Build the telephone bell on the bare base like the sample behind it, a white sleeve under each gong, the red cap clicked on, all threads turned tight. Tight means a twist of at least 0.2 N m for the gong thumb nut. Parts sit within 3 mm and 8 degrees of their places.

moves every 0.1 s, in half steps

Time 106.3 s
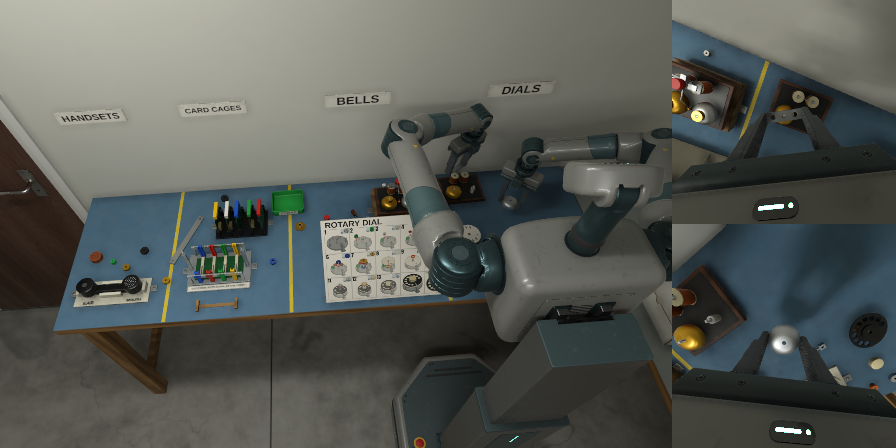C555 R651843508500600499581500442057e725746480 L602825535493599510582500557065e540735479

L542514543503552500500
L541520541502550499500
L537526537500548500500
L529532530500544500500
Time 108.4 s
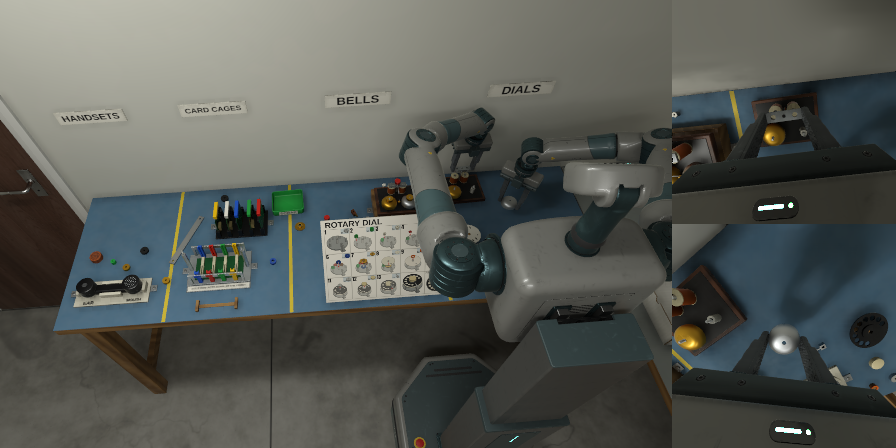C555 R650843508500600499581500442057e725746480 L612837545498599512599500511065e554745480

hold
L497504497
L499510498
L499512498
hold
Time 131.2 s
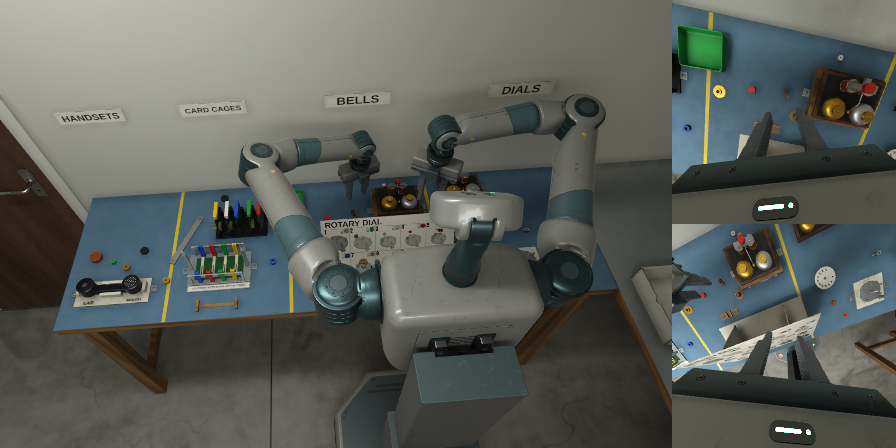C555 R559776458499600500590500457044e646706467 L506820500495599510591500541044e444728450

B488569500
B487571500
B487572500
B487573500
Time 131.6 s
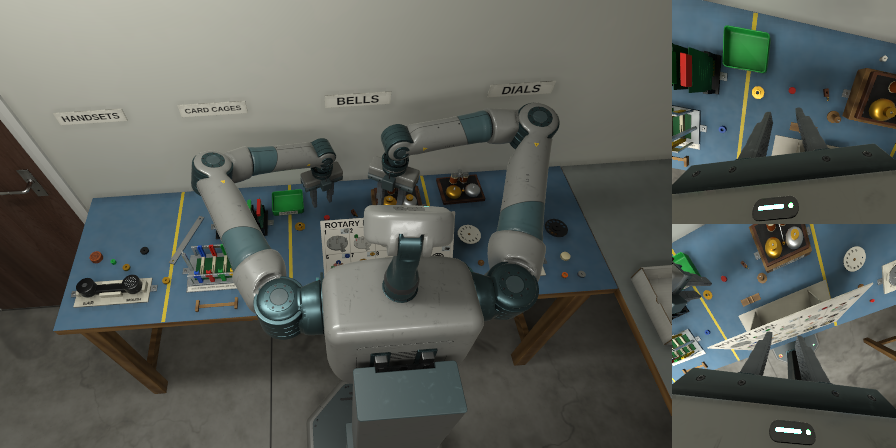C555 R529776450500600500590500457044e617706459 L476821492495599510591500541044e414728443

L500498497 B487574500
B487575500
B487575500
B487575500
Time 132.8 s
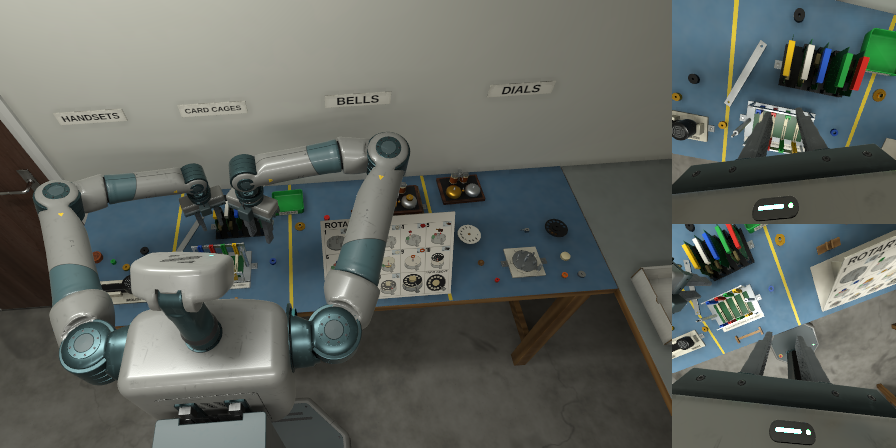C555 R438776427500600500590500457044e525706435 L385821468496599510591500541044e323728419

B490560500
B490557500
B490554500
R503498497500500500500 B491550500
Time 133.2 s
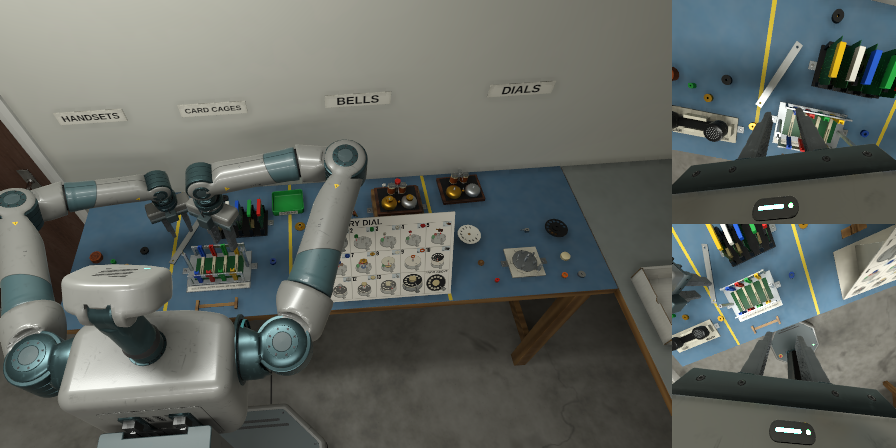C555 R414776421500600500590500457044e501706429 L361821462496599510591500541044e299728413

R505498496 B492546500
B493542500
B493538500
B494534499
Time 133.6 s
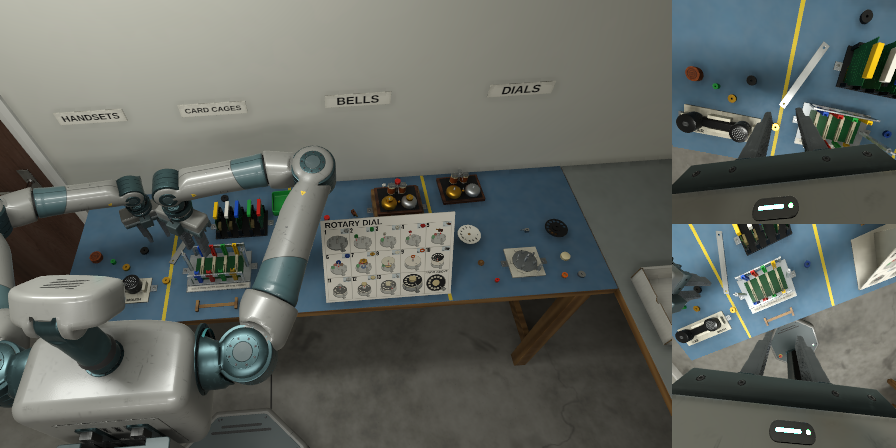C555 R396776416500600500590500457044e483706424 L344821458496599510591500541044e281728408

B494530499
B495525500
B496520500
B498516500
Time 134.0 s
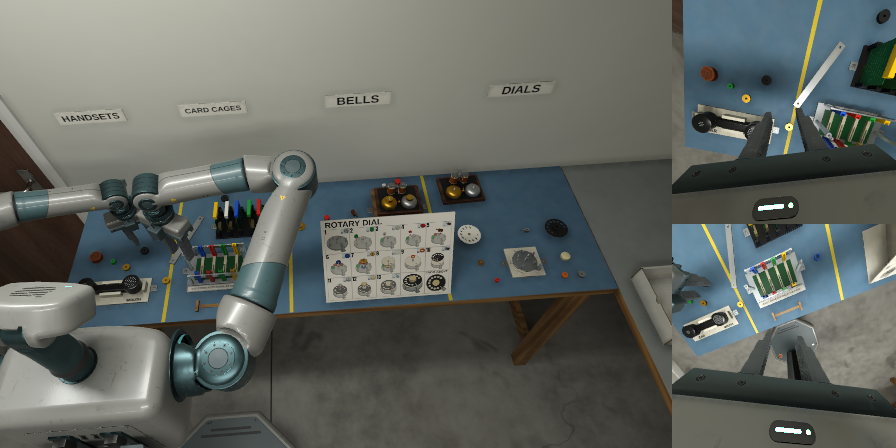C555 R387776413500600500590500457044e472706421 L334821455496599510591500541044e270728405

B499511500
B499506500
hold
hold
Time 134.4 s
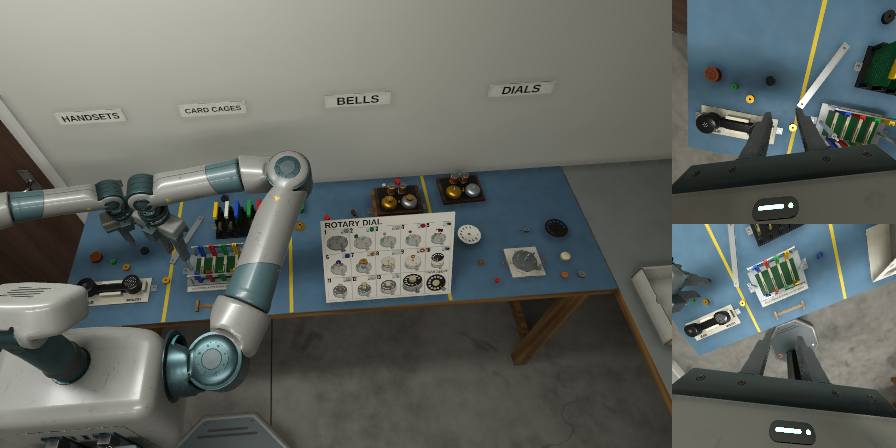C555 R385776413500600500590500457044e469706420 L332821455496599509591500541044e267728405

hold
hold
hold
hold
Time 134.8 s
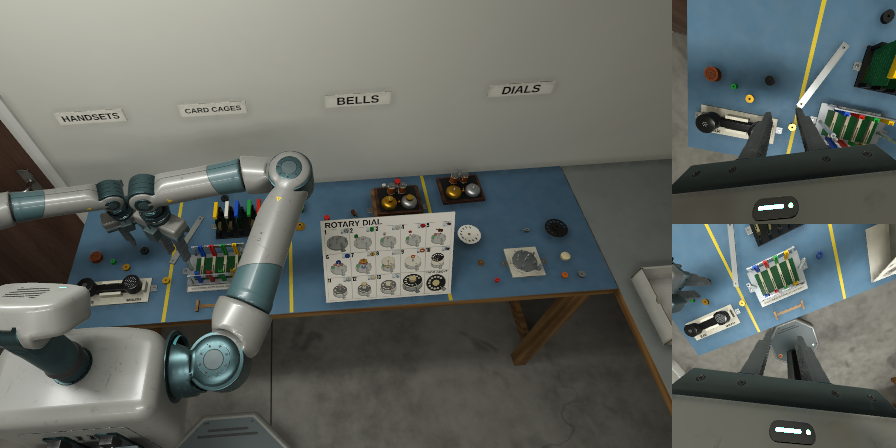C555 R385776413500600500590500457044e469706420 L332821455496599510591500541044e267728405

L485510494499500498500
L470524491
L443546487496500498500
L423564484493500498500
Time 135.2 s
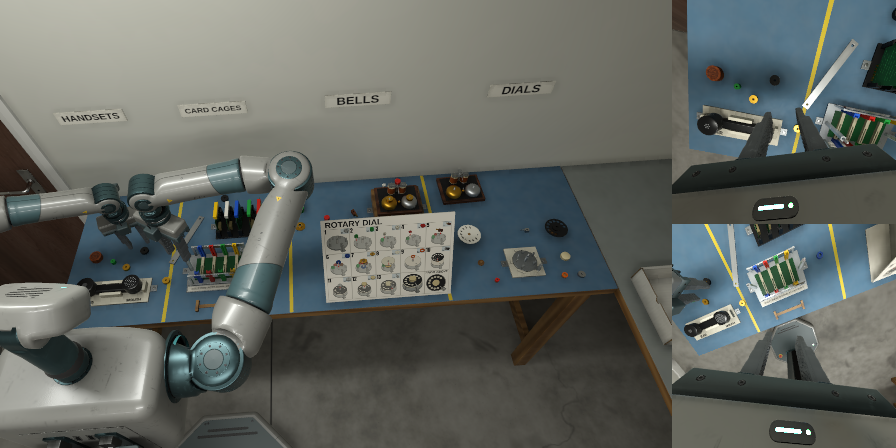C555 R385776413500600500590500457044e469706420 L327825454496600508591500541044e264730403

L408576484492500496500
L404582482491500495500
L412582483492500496500
L425580483492500496500
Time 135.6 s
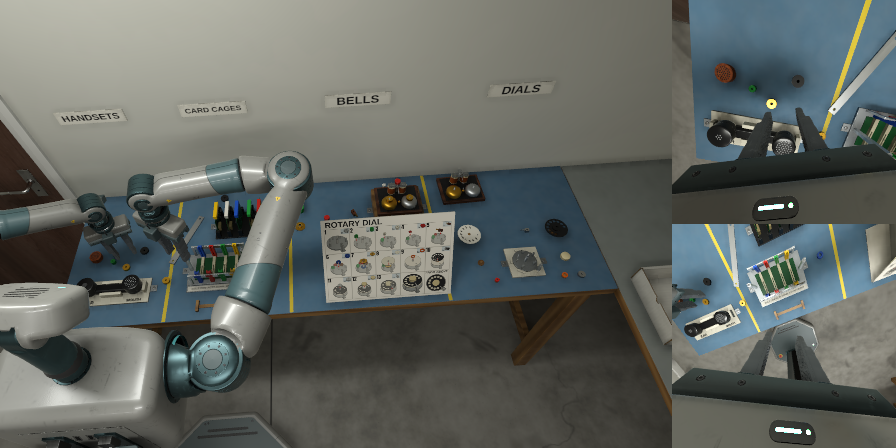C555 R385776413500600500590500457044e469706420 L313837452499600503591500541044e255738397

L446572487
L467564491496500498500
L485548494
L495532497
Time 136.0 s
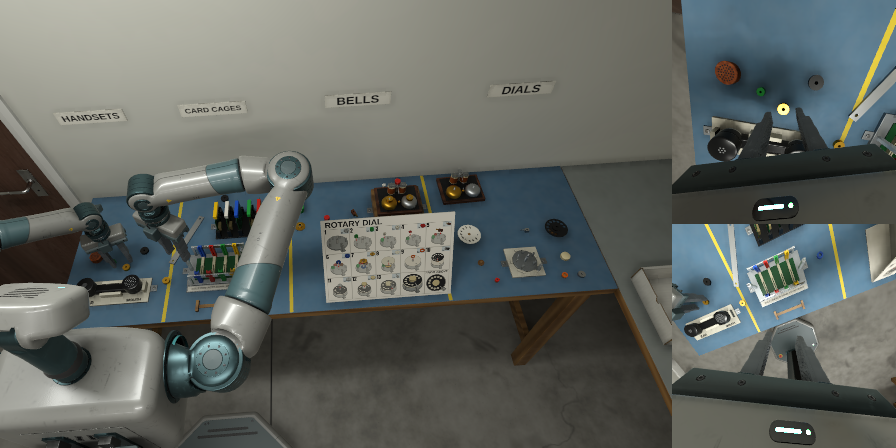C555 R385776413500600500590500457044e469706420 L306850450500600500591500541044e253744394

L500516500
L502506499
hold
hold
L500512497
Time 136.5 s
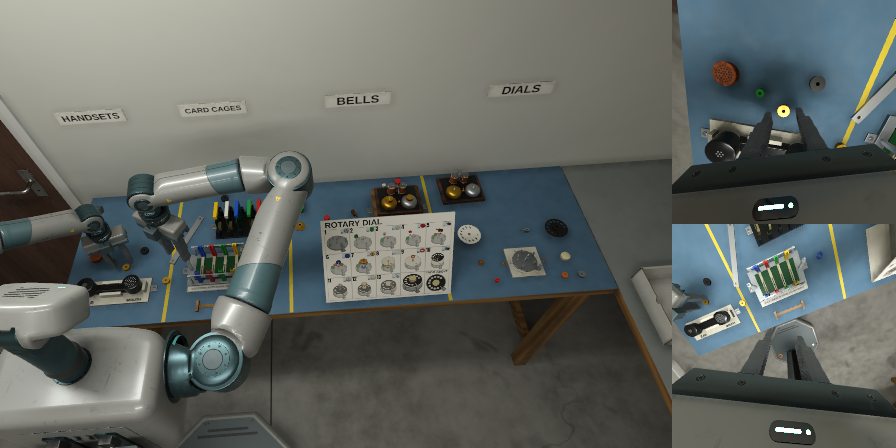C555 R385776413500600500590500457044e469706420 L306851450500600500591500541044e253746394

L500528497e515514509
L500540497
L500542500
L500530500
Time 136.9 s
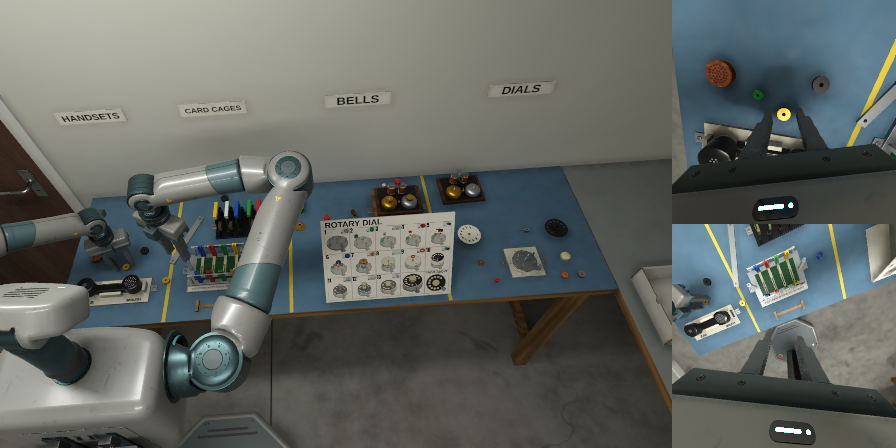C555 R385776413500600500590500457044e469706420 L305857450500600500591500541044e255748395

hold
hold
L500498497500500500460
L502498496500500500460
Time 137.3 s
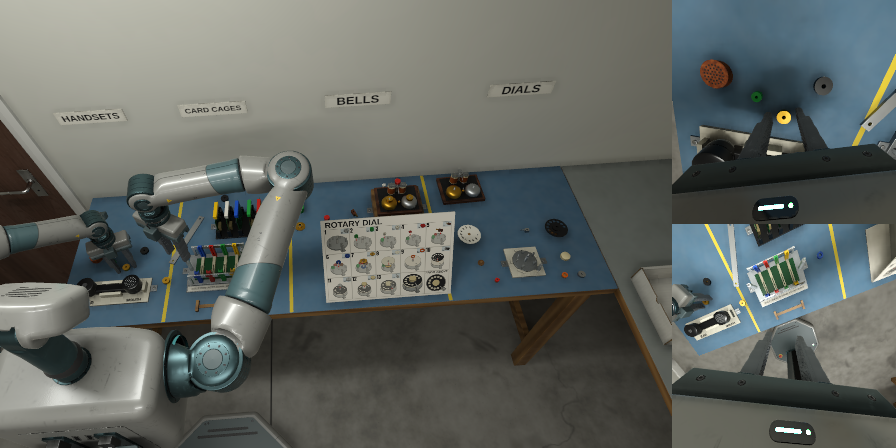C555 R385776413500600500590500457044e469706420 L305859450500600500591500541036e255749395

L500498497500500500464
hold
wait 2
R488514504 L502480499501498502500
R474530513 L502458499501494502500
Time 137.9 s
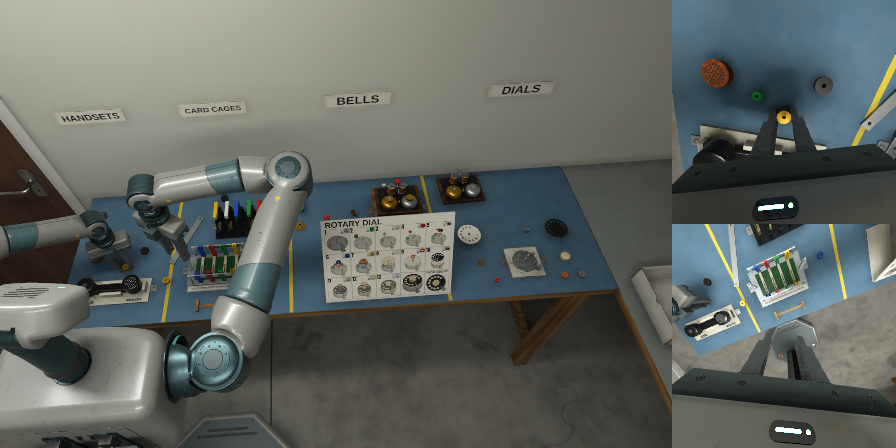C555 R384777413500600500590500457044e469706420 L305858450500600500591500541025e255749395

R452556526 L497426503500486500500
R435574537 L491404505500478500500
R423590541 L480388511500472500500
R418596545 L474382516500468500500
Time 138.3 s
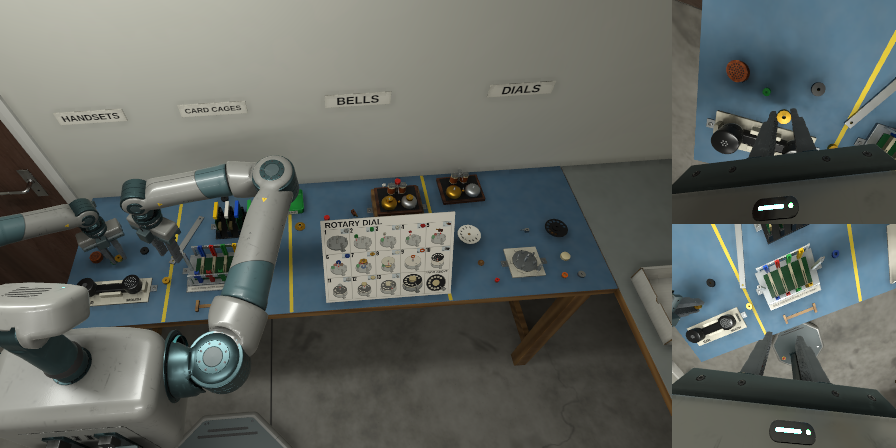C555 R373789420500600499590499457044e459714424 L303843452500600501585500552025e252742394

R417600546 L466380522499468498500
R418600548 L462382526499468498500e485438491
R421604545 L460392527498470501500e491446495
R424606543 L462404523498472501500e496450498
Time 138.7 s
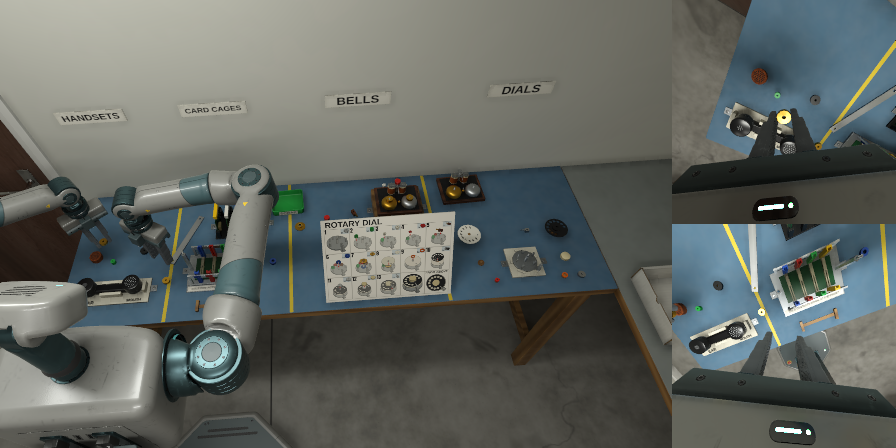C555 R359806428500600499590499457044e445725427 L297824456500600500575500567025e248731391

R430614541e449558500 L469424519498476501500e496468498
R436614538e425574496 L475434517500480500500
R445620534 L483454511
R452626526 L489470506501492502500
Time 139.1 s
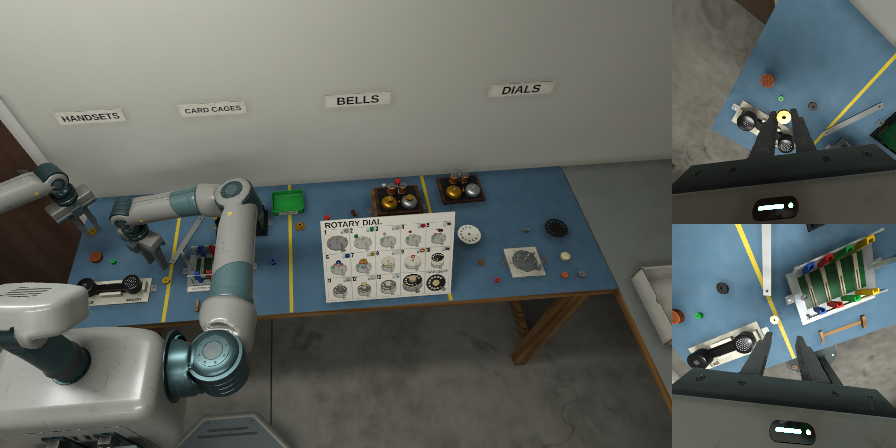C555 R350823433500600499590499457044e433737427 L293815459500600500568500574025e247727390

R465624520 L494482502
R476616514 L500490500
R488600507
R494580502
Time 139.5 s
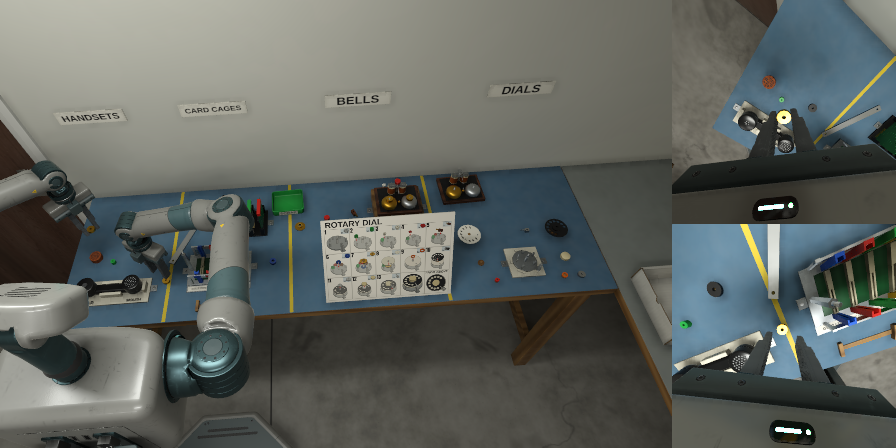C555 R345843436500600499590499457044e425750424 L292813460500600500566500575025e246726390

R499558498
R502538499
R502520499
hold
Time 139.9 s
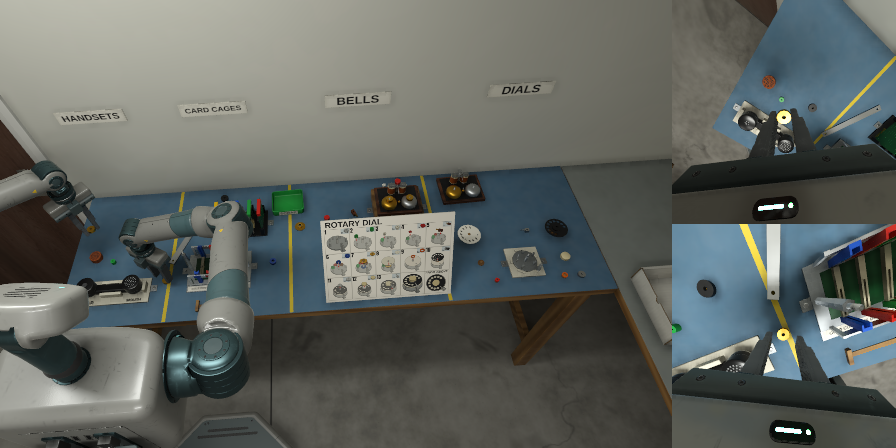C555 R344851437500600500590500457044e424755423 L292813460500600500566500575025e246726390

hold
hold
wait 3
R507496499 L503496497
hold
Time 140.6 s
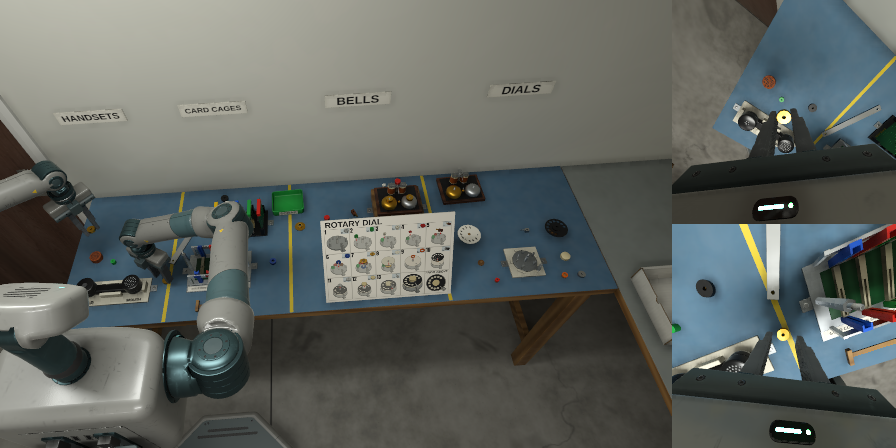C555 R344851437500600500590500457044e424756423 L292813460500600500566500575025e246726390

hold
hold
hold
R502512499 L503498497
R501526502
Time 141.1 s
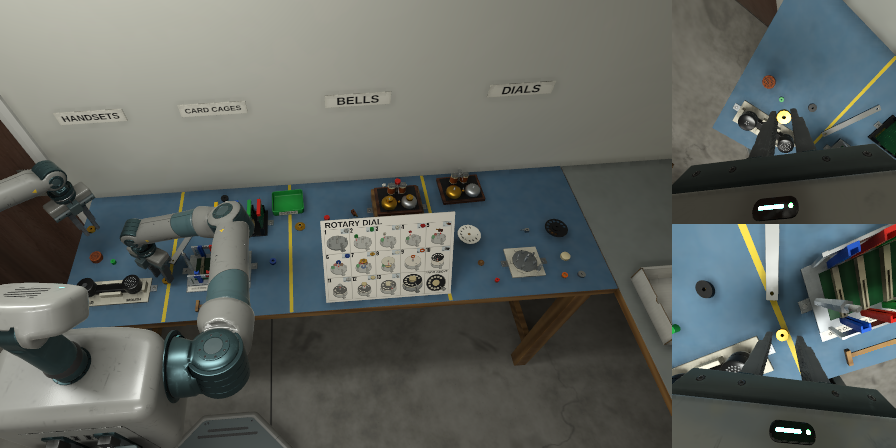C555 R345852437500600500590500457044e424756423 L292813460500600500566500575025e246726390

R501538502
R501540502
R502528499
R500514497
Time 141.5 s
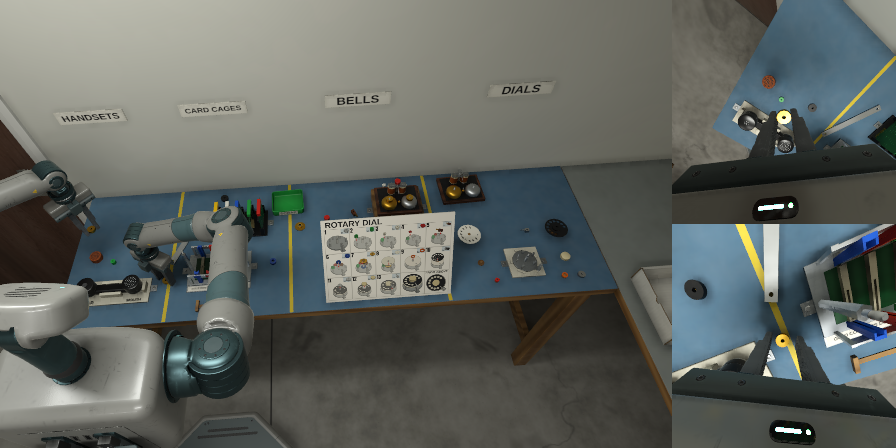C555 R345857437500600499590500457044e423760422 L292813460500600500566500575025e246726390

hold
R502500499500500500460
R502498499500500500460
R503498497500500500470
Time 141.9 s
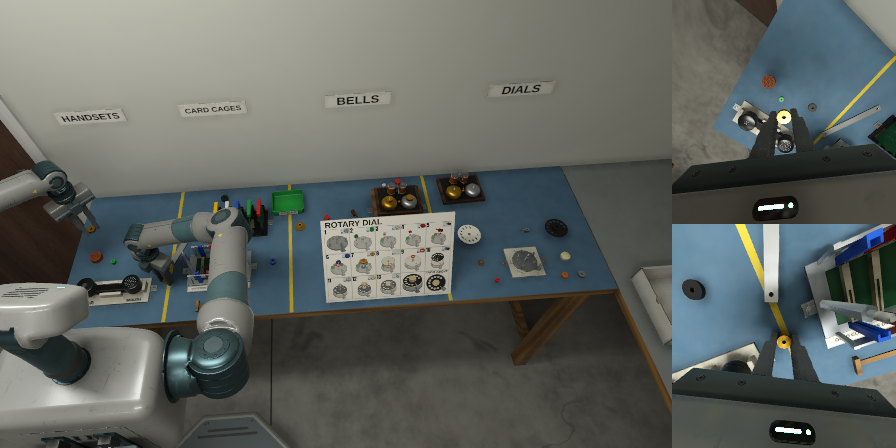C555 R344859437500600500590500457025e422760422 L292813460500600500566500575025e247726390

hold
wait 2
R503476497500498500500
R503450497500494500500
R504414499501484502500
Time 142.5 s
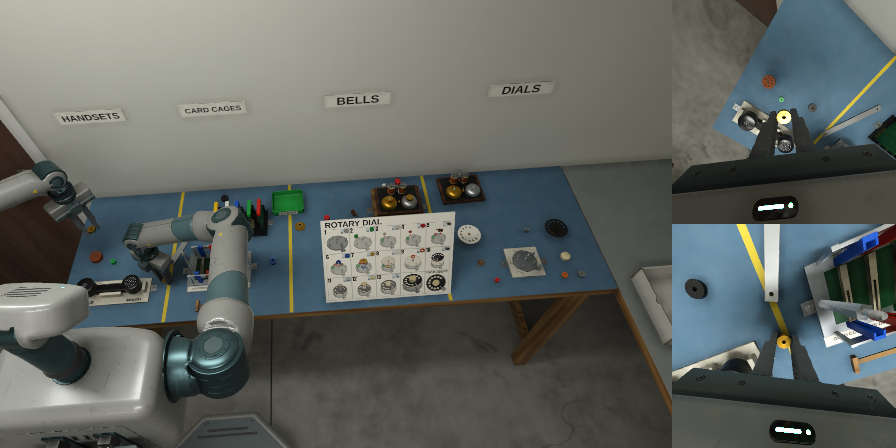C555 R345857437500600500590500457025e423758422 L292813460500600500566500575025e247726390

R512386498500474500500
R522370498500466500500
R534362498499464498500
R554370497499464498500
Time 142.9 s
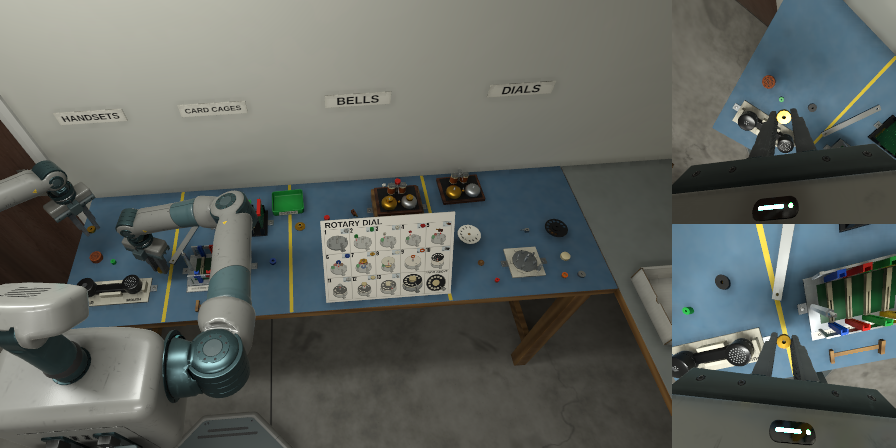C555 R347836437500600500596500473025e429745426 L292813460500600500566500575025e246726390

R577382500499464498500
R602408500500462500500
R624436501498462501500
R637466505497462500500
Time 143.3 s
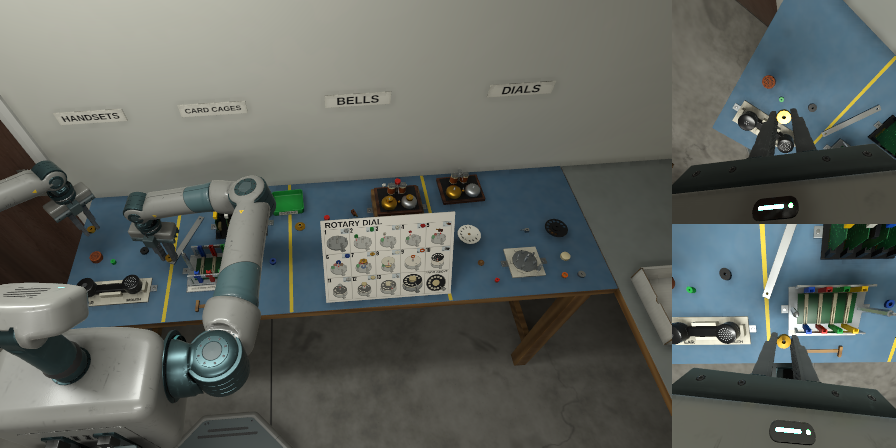C555 R361820438500600501600500495025e445734427 L292813460500600500566500575025e246726390

R642484511499462498500e628478484 L503496497
R642494524499462498500
R640498537500464500500
R634498552499464498500
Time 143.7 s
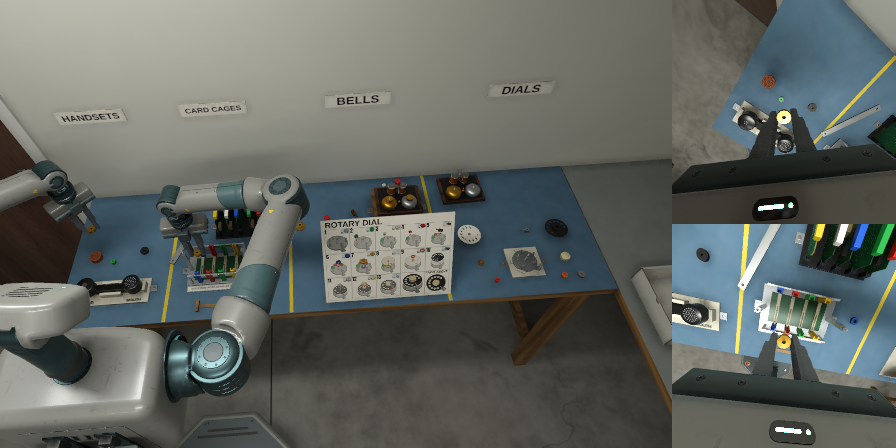C555 R384818441499600500599501516025e466731424 L292813460500600500566500575025e246726390

R627500565500464500500
R619498581502462499500
R611500590502462499500
R601502591502464499500
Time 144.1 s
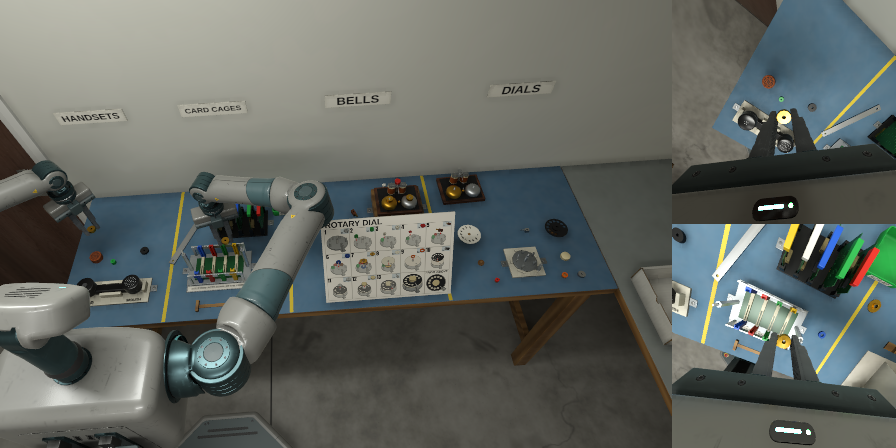C555 R405818454499600500593501537025e480731419 L292813460500600500566500575025e246726390

R590502587502466499500
R576506575502472499500
R562506561502478499500e507502497
R543510540502484499500 Le505500506
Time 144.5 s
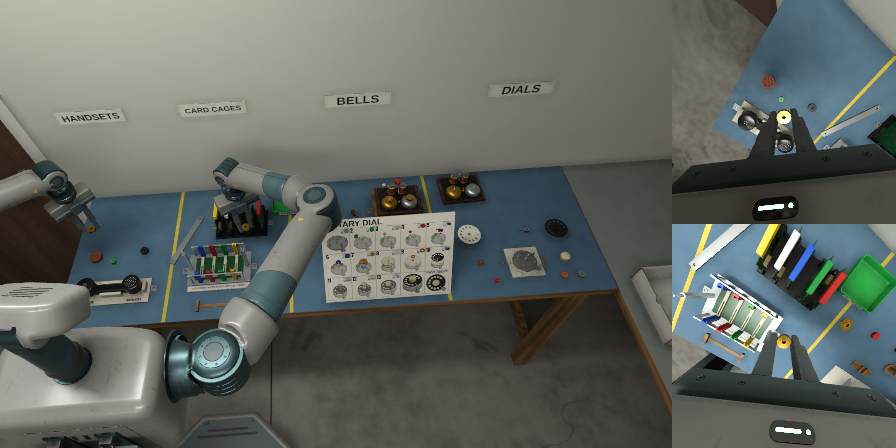C555 R418819467500600499585501552025e484732417 L292813460500600500566500575025e246726390

R526508526502488499500e494506502
R513504513e496510501
Re496512501
hold
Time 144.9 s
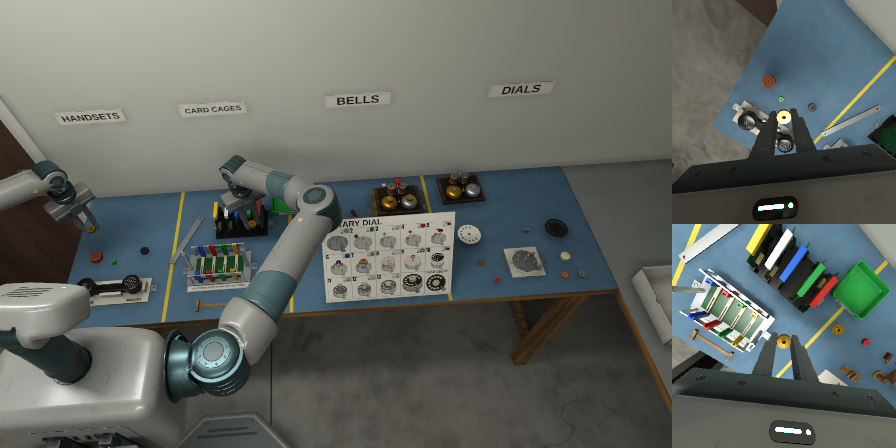C555 R422821471500600500582500557025e485732417 L292813460500600500566500575025e246725390

hold
hold
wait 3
R497498497
hold
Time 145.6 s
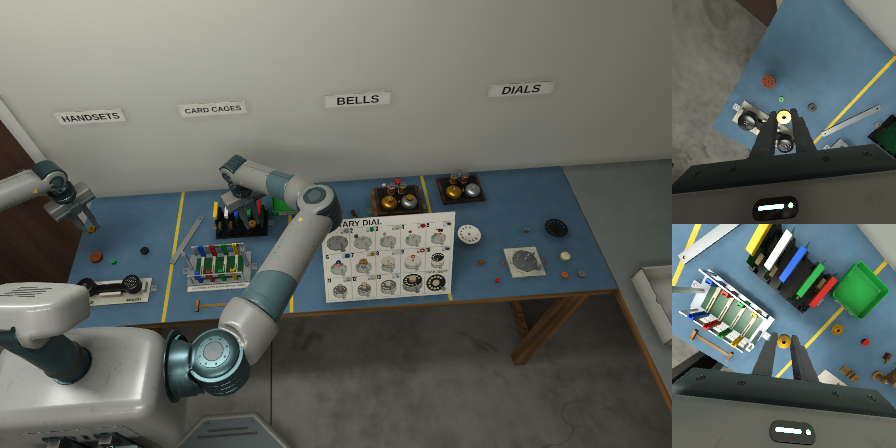C555 R421821471500600500582500557025e485732417 L292813460500600500566500575025e246725390

hold
hold
hold
B500499500
B501496500
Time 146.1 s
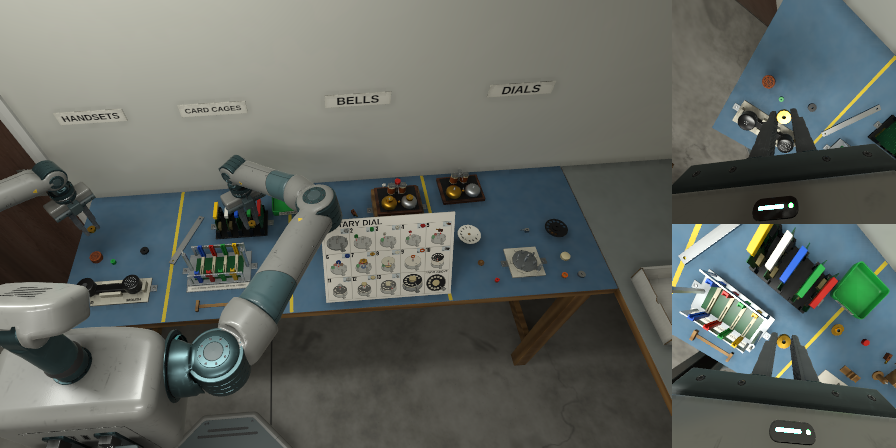C555 R421821471500600500582500557025e484732417 L292813460500600500566500575025e247725390

B502491500
B502486500
B503481500
B504476500
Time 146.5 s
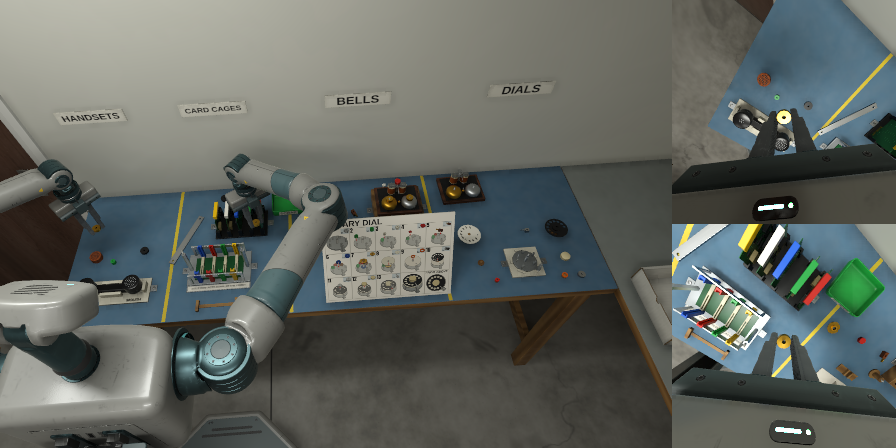C555 R426821472501600500582500557025e490732418 L297813461500600500566500575025e252725391

B505472500
B505468499
B506464499
B507459500
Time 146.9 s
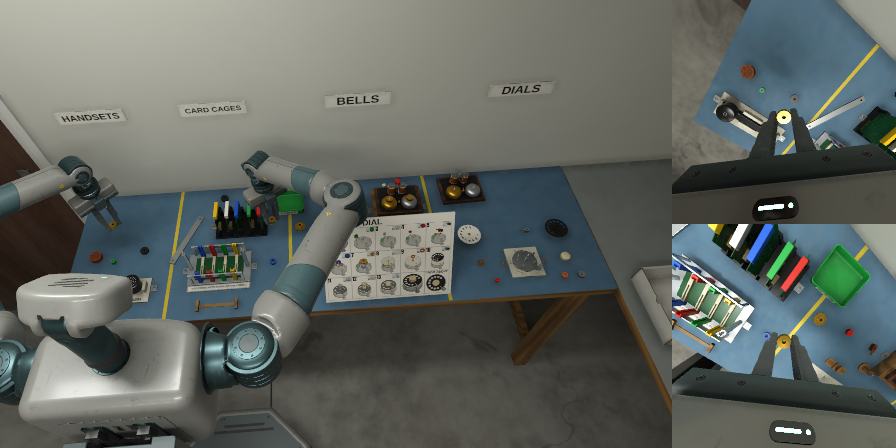C555 R438821475500600500583500556025e503732421 L309813464500600500566500575025e265725395

B508455500
B509452499
B509448499
B510445500
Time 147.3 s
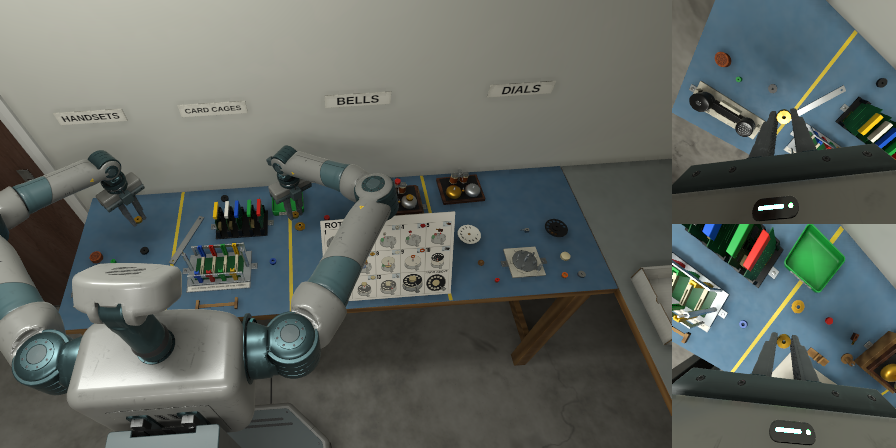C555 R460821480500600500583500556025e523732426 L331813470500600500566500575025e286725400

B510441500
B511439499
B511436499
B511434499
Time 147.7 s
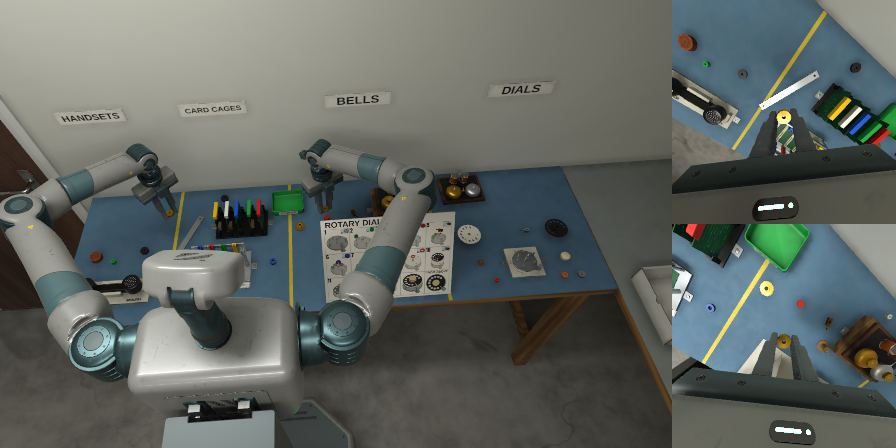C555 R483821486500600500583500556025e549732433 L354813475500600500567500575025e311725407

B511431499
B512429499
B513428500
B513427500
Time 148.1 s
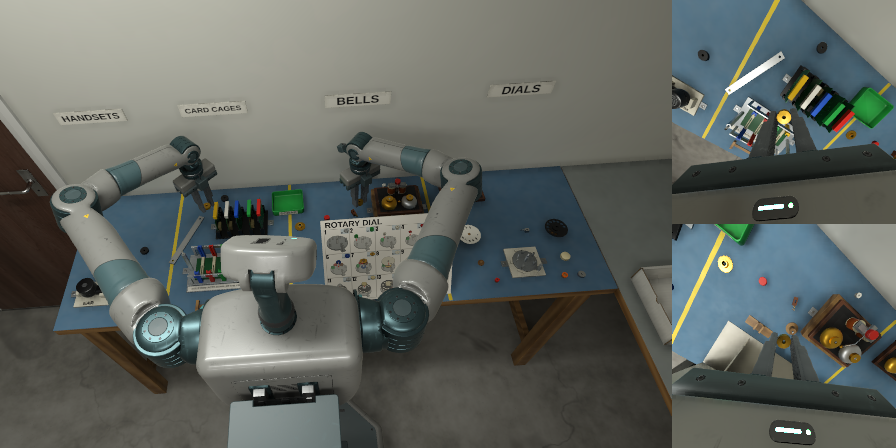C555 R516821494500600500583500556025e579732440 L387813484500600500567500575025e341725414

B513426499
B513425499
B513424499
B513424499
